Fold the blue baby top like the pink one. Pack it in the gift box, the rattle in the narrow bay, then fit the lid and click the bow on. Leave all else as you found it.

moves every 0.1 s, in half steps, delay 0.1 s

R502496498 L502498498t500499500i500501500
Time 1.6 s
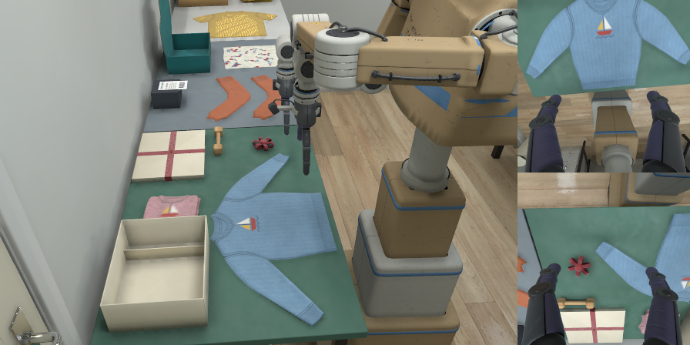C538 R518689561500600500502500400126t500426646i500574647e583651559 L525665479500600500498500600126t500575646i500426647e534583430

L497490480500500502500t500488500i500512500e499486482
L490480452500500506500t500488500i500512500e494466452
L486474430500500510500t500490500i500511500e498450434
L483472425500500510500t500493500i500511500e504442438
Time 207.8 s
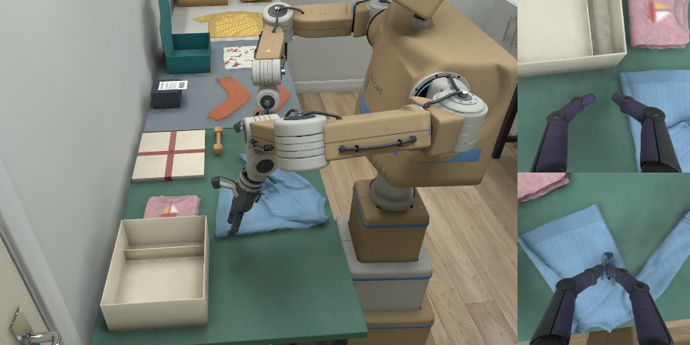C538 R494708516485598490530515594000t500493647i500509648e513615571 L478705455466594504500495600025t500521646i500480647e517611408

R499500460500480504500
R499500458498482504500
R499502460498484504500
R497506464498492504500
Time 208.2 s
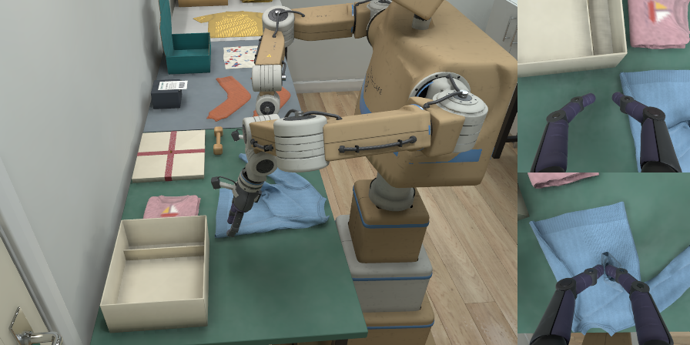C538 R493709506484598487515515598000t500493647i500509648e513616562 L478705455466594504500495600025t500521646i500480647e517611408

R497510468496502502500
R499514468494506500500
R499514468494506500500
R497512470494508502500
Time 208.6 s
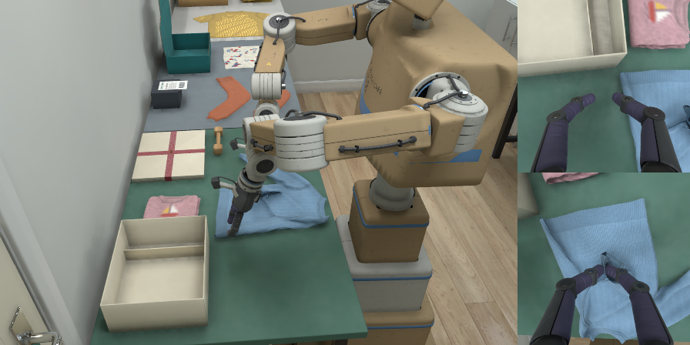C538 R493712500483597485517518597000t500493647i500509648e513618558 L478705455466594504500495600025t500521646i500480647e517611408

R497514470494508502500
R497518470496510500500
R497520470494514500500
R497520472494516500500
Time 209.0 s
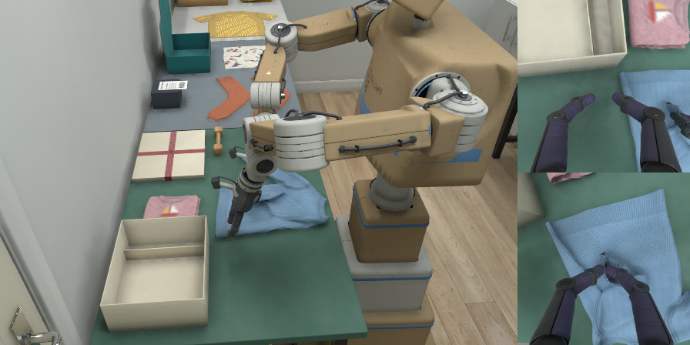C538 R491716493482597483524521595000t500493647i500509648e515622553 L478705455466594504500495600025t500521646i500480647e517611408

R497518476494514500500
R499510484496508500500
R502502496498504502500
hold
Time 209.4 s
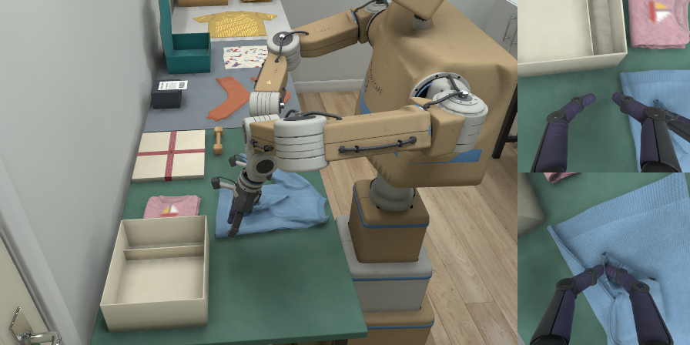C538 R490720488481596481532524592000t500493647i500509648e516626548 L478705455466594505500495600025t500521646i500480647e517611408

hold
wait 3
R502498504
hold
hold
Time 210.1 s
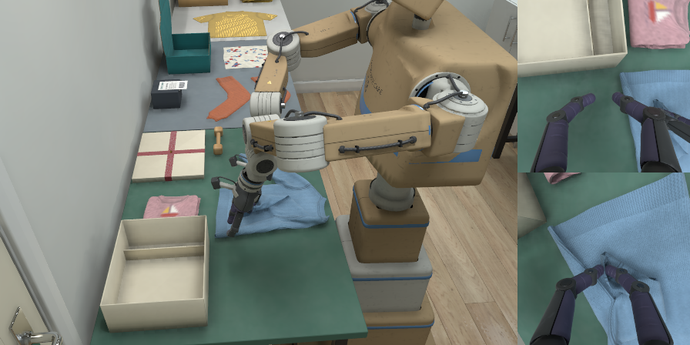C538 R490720489480596481532525592000t500493647i500509648e516627548 L478705455466594505500495600025t500521646i500480647e517611408

hold
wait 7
R500506496504500498500
R498514490508502496500
R500510490
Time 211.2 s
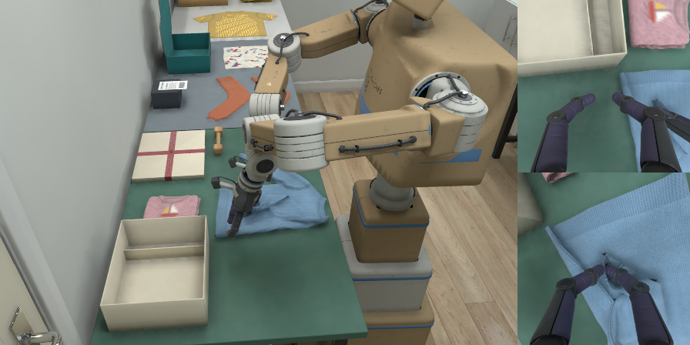C538 R490721488481597483532522592000t500493647i500509648e517627547 L478705455466594504500495600025t500521646i500480647e517611408

hold
hold
hold
hold
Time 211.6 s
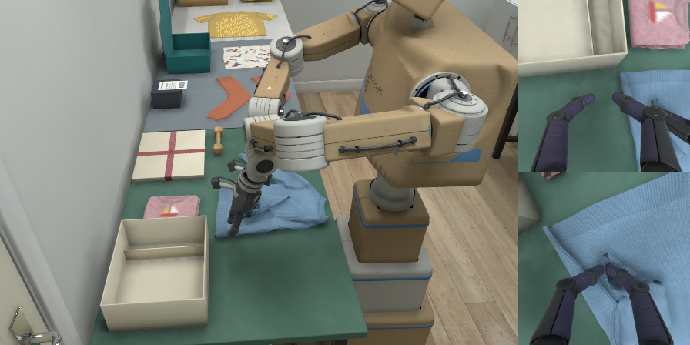C538 R490722487482597485533521592000t500493647i500509648e518628543 L478705455466594505500495600025t500521646i500480647e517611408

hold
R502496502t500516492i500474486
R502494502t500506495i500487492
R502490502t500493498i500503497
R502486504t500488499i500510498
R502480508t500487501i500512500
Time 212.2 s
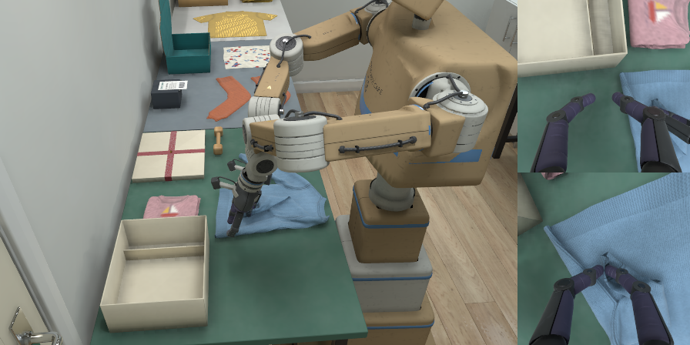C538 R490721487482597485533521592000t500492645i500509647e518627543 L478705455466594505500495600025t500521646i500480647e517611408

R502472510t500493501i500509501
R500468512
R500468512i500501500
R500468512
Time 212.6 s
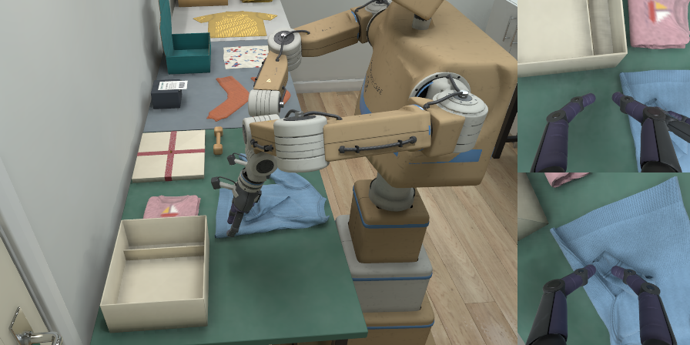C538 R490717489481597485533521592023t500480646i500519647e516624546 L478705455466594505500495600025t500521646i500480647e517611408

R503468518502498500500
R500474542506488502500 L498498506498500502500
R494480568508476504500 L494500512
R493484582510470504500 L495500514500500502500
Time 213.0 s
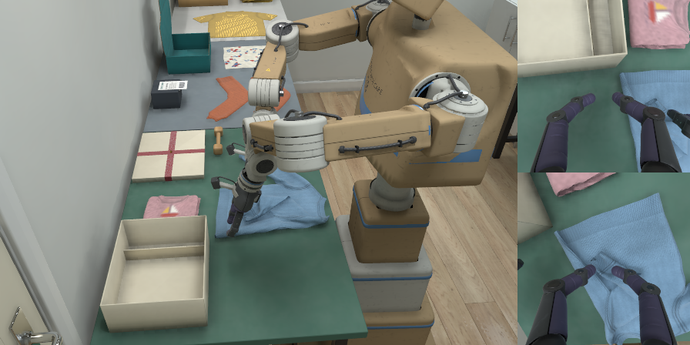C538 R489711493481597486529519594023t500480646i500519646e515620551 L478705455465594504500496600025t500521646i500480647e517611408

R493484584510470504500 L495498514
R493484580510470504500 L494498512500500504500
R495484580510470504500 L494500512
R495484580512470506500 L494502512
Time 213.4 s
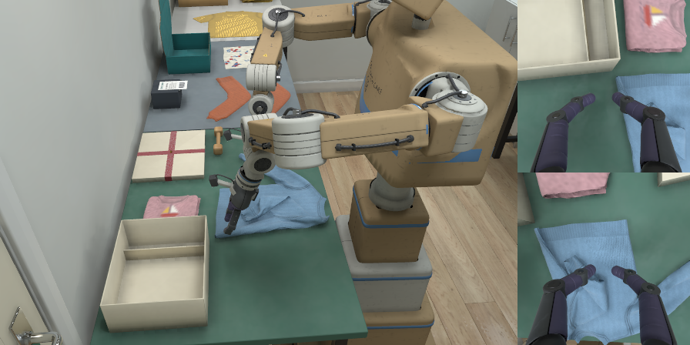C538 R487708511481597489507513599023t500480646i500519646e513614565 L476705458464593504500496600025t500521646i500480647e516612411

R493486584512470506500 L494502512500500502500
R493496582512470504500e506480552 L495506514500500504500
R491506582512468502500e508488548 L495512516
R491512580512466502500e510490544 L495514516500500504500
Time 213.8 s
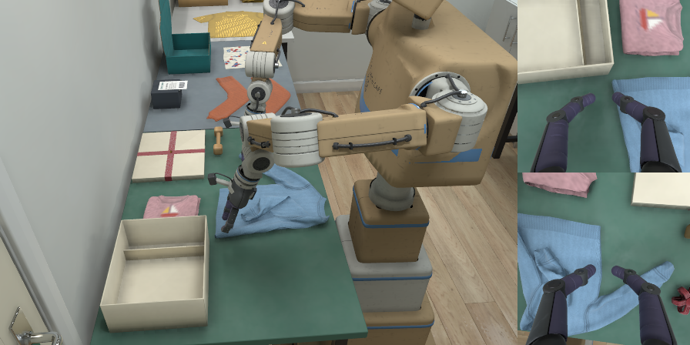C538 R486706528479598492485505599023t500480646i500519646e514609578 L474707460462593504500496600025t500521646i500480647e516613414

R491514580512466502500e512496546 L495514516
R493512582512466502500 L497514516
R491512582512466502500 L495514516500500502500
R491512580512466502500 L495514516500500504500
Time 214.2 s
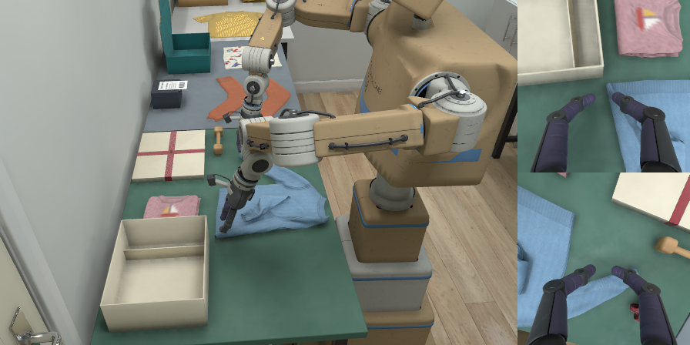C538 R483709546480598495461496592023t500480646i500519646e517608588 L473710464461592504500496600025t500521646i500480647e515616418

R493512574512470502500 L497514514
R498506546508480502500 L498508506
R501500516
hold
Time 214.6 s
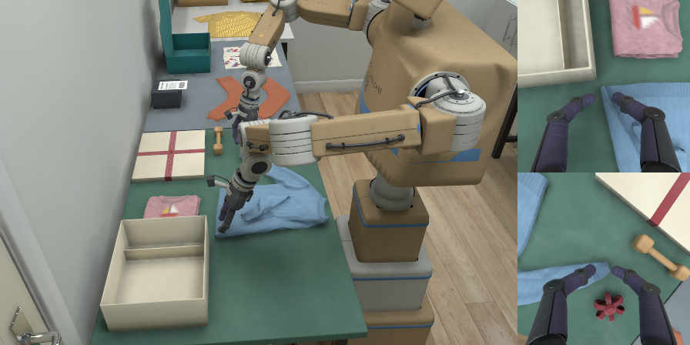C538 R482712560480598498442489581023t500480646i500519646e520608596 L471713467460591504500496600025t500521646i500480647e515619421

hold
hold
R502496498
R502496496
R502496494
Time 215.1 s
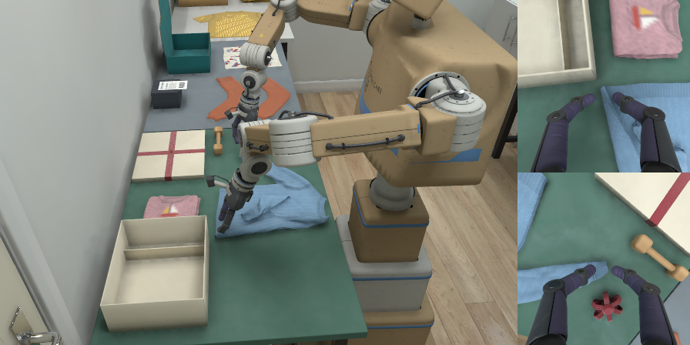C538 R482712561480598499442489581023t500480646i500519646e520608596 L471713467460591504500496600025t500521646i500480647e515619421

R502496496
hold
hold
R504502504496514500500t500502499i500497499 L502502500500502502500t500497499i500504499
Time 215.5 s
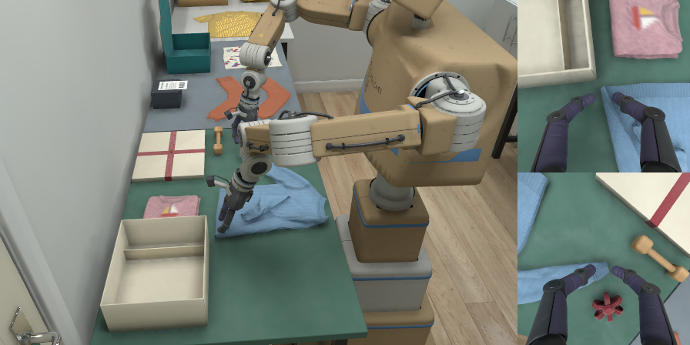C538 R481712560480598499442489581023t500480646i500519646e520608596 L471713467460591504500496600025t500521646i500480647e515619421

R506508508494528498500t500507498i500490497 L502506500502504502500t500494498i500509497
R508512508492534496500t500503499i500496499 L500508500502506502500t500498499i500503499
R508510508492536496500t500506498i500491497 L500506500502506500500t500502501i500498501
R508510510490536498500t500497501i500504502e509528518 L500506500502506500500
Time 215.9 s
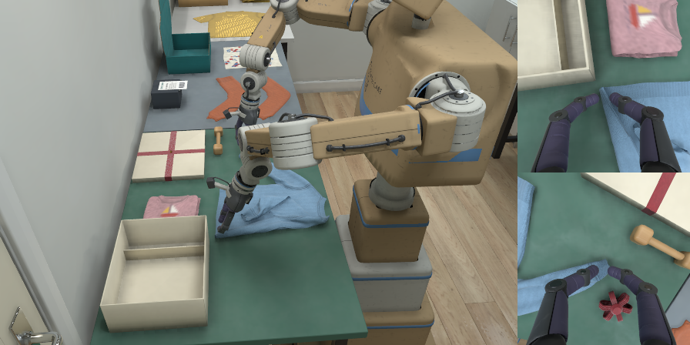C538 R482714562481598498459494591012t500484645i500513645e520610597 L471715467459591506504495600016t500517645i500485645e516620420

R508512510492534498500t500497502e509530516 L502506502504504502500i500497501
R508510508492534496500 L502508502504504502500
R508508508492534496500 L500506500502506502500
R508512510490534498500 L500508498502506500500
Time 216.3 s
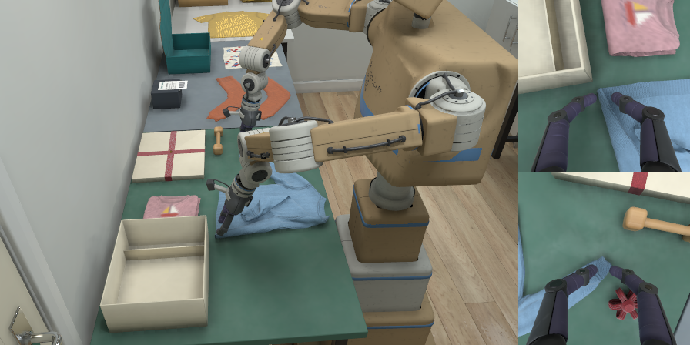C538 R484717564483598496484501599018t500482646i500517647e522614601 L471717468459591509507493600022t500520646i500481646e516621419

R508510510490532498500 L500506500502504500500
R508510510492534498500 L500508500502504502500
R508510508492532498500 L502508500502504502500
R506512504496520498500 L502508498
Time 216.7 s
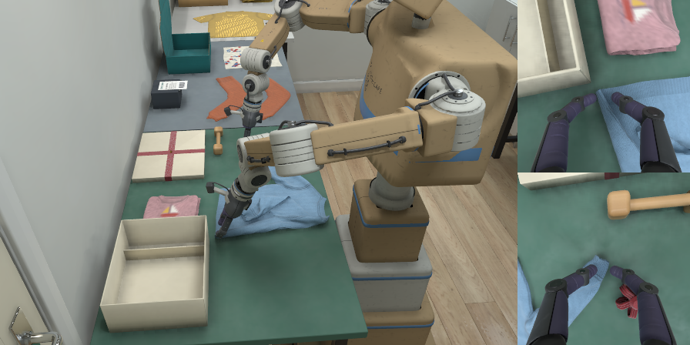C538 R485720566483598494509507599018t500482646i500517647e524618604 L470719468458590512511492599022t500520646i500481646e516622419

R504512500 L502510498502502500500
R502514496 L502512498
R502514498 L502514498
R502514498 L504514500
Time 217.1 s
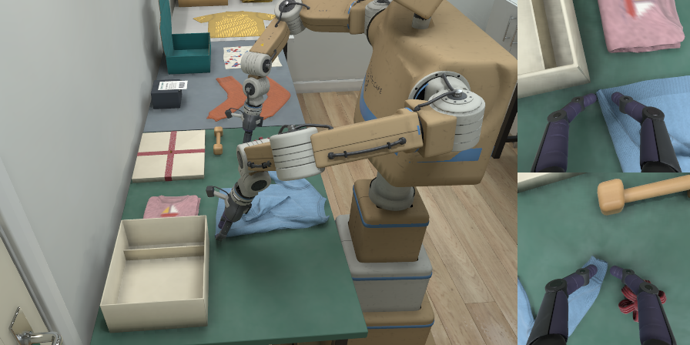C538 R485723566483598494515509599018t500482646i500517647e525620604 L470722468459590513512491599022t500520646i500481646e516624418

R504512498 L504510498
R504506498 L502504498
R504504498
Ri500502501
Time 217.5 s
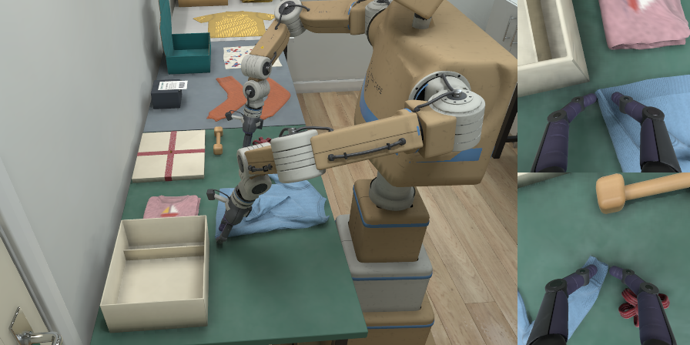C538 R485725567483598494515508599018t500482646i500516646e525622604 L470724468459590513512491599022t500520646i500481646e517626419

hold
R504504498498500500500t500506500i500498502 Lt500495500i500504500
Ri500498502
Rt500506500i500497501 L502498500t500495500i500505500
Rt500506500i500496501 Lt500495500i500505500
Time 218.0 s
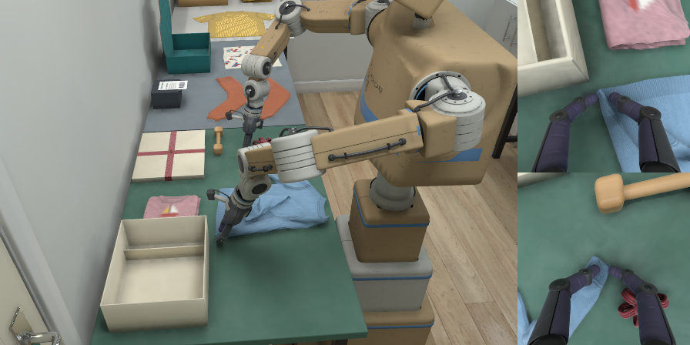C538 R485725567483598494515509599011t500487646i500515646e525622604 L470724468459590513512491599014t500515646i500484646e517626419

Rt500506500 L502498498t500495500i500505500
Rt500506500i500497501 Lt500495500i500505500
R504504498t500506500i500496501 Lt500495500i500505500
Rt500506500 Lt500495500i500505500
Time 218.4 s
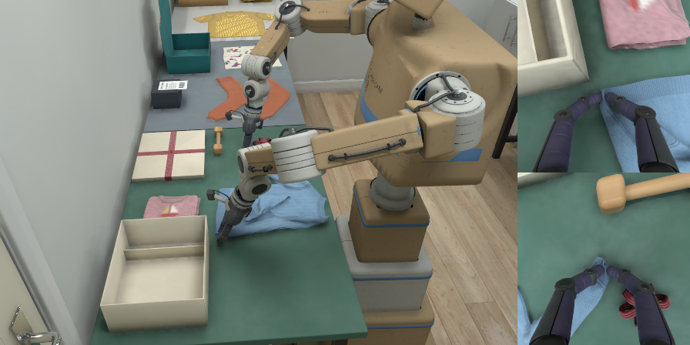C538 R485725566483598493515509599001t500494647i500511646e525622604 L470725468459590513512491599003t500509646i500490647e517626419

Rt500501499i500495500 Lt500495500i500505500
Rt500500499i500494500 Lt500494499i500506499
Rt500506498i500494498 Lt500497499i500505499
Rt500511496i500491496 Lt500493497i500508497
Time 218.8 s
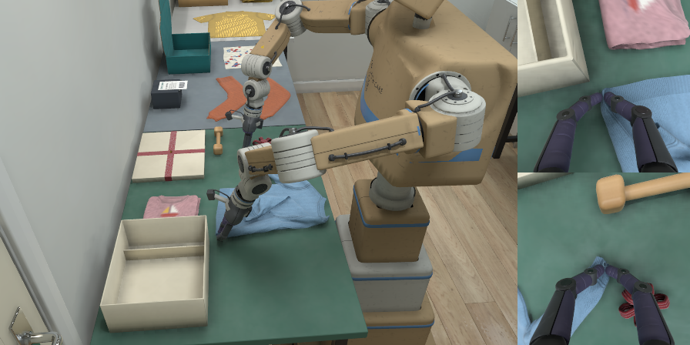C538 R485725567483598494515509599000t500493647i500510647e525622604 L470724468459590513512491599001t500508648i500491648e517626419

Ri500490495 Li500509496
hold
R504506500t500510496
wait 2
Rt500513494i500483493 Lt500490496i500513495
R504504502t500517491i500476489 Lt500490495i500514494
L502496500
R504502502 L502494500
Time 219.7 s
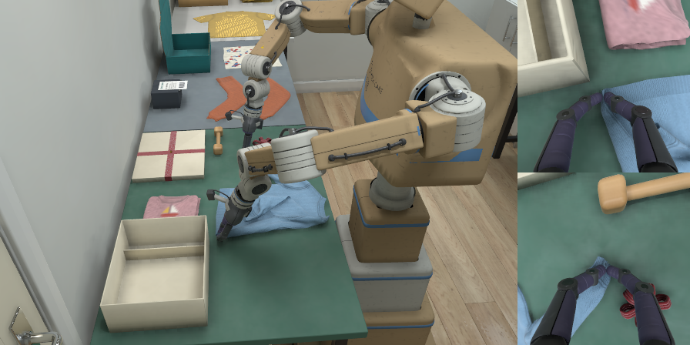C538 R485725566483598493514510598000t500495647i500511646e525622604 L470725468459590513512491599000t500508647i500491648e517626419

R504498502 L502492502
R504494500t500518491 L502488504t500489495
R506486500 L502488506i500515494
R508478498t500515492i500479490 L502488508
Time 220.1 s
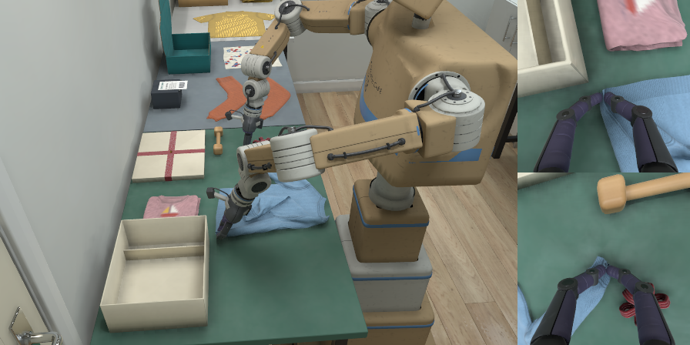C538 R485724566483598493515509599000t500496647i500511647e525621604 L470723469459590513512491599000t500508647i500491648e517625419

R508472496t500511495i500486494 L502488512i500515493
R506470494t500509496i500488496 L502490514t500488495i500516493
R504478496
L502496502t500488494i500517492
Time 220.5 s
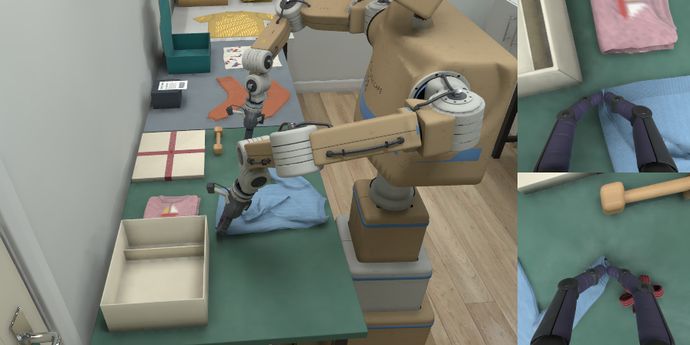C538 R486719566483598493515509598000t500495647i500512647e525619605 L470722472459590513512491599000t500507647i500491647e516625421

hold
Lt500487494
Li500518492
R506482496 L504498502
R512456490502496500500 L502500508t500486493i500519491
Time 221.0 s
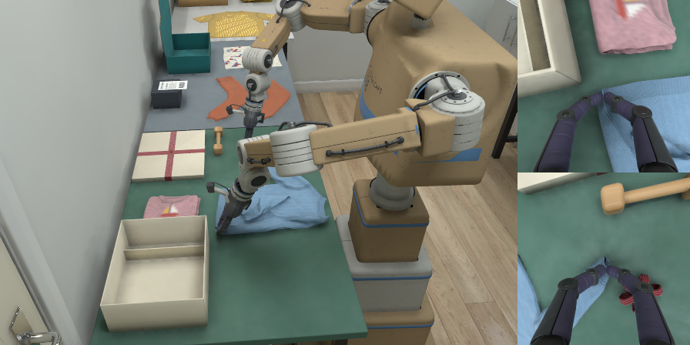C538 R486719566483598493515509599000t500495647i500512647e525618606 L470721472459590513512491599000t500507647i500491647e516625421

R515438485 L502500512
R517434485502496500500t500510495i500486494 L502500514i500520490
R515436481500494500500t500512494i500484493 L502500512t500485493
R515438469500494502500t500513493i500482492 L502500508498498500500i500521490
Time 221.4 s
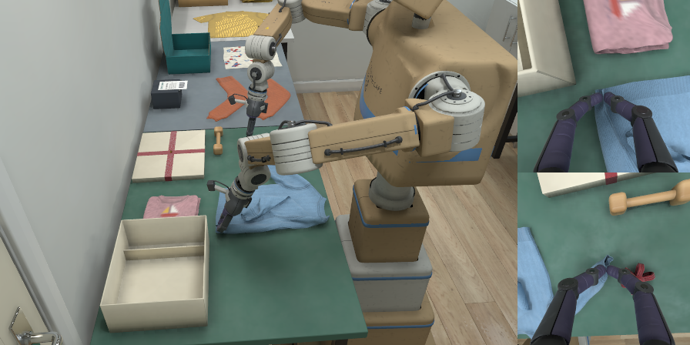C538 R489707563482598494512508599000t500495647i500511647e526612607 L470722475459590513512491599000t500507647i500491647e516625424

R515442461502494502500t500515492i500480491 L502500506
R515442459502494502500t500516491i500478489e487462476 L502502506498500502500
R515442459502494502500t500518490i500476488e489458476 L502502504496500502500t500484492i500522489
R517442459502494502500t500515492i500479490 L502502506496498500500
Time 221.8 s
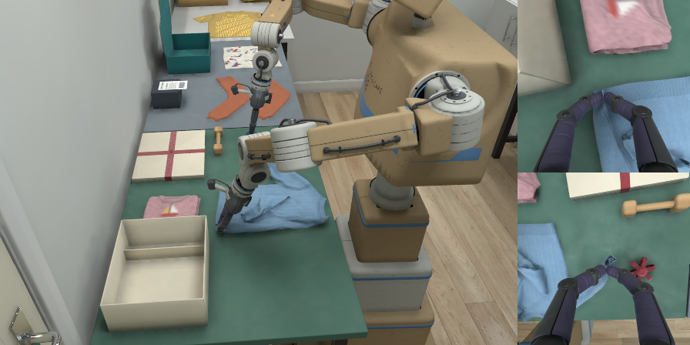C538 R492693555480598493506508599000t500495647i500511647e525602604 L470723476458590511511493599000t500507647i500491647e517627428

R515456467502496502500t500514493i500481492 L502500506i500523489
R507478484t500515492i500479490 L502498502t500483492i500523488
R504494494500498500500t500514493i500481492
R502496498t500509496i500488496 Li500524488
